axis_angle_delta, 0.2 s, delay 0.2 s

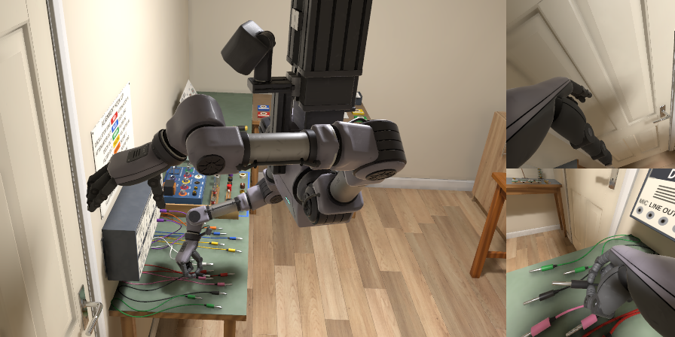R 299 -306 851, -33 33 -88, 86 49 -14, 0, tips 15 37 108, 21 53 109, 5 44 67, -11 40 60, -27 37 55. L 503 367 1621, 13 -18 -98, -98 15 -16, 96, tips 15 12 123, 26 -105 124, 5 -106 125, -16 -106 122, -40 -102 103. Base. Camera 481 1174 2103, -22 -86 -47, -97 23 4

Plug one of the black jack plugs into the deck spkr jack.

right position: -0.5 0.8 3.0; rotation: 0.35 0.53 -0.77 35.8; gripper: 0.0; thumb: 0.2 1.1 -0.5; index: -0.1 -1.1 -0.6; middle: 0.0 0.1 -0.4; ring: 0.0 0.2 -0.4; little: 0.0 0.1 -0.3
left position: 0.0 0.0 0.0
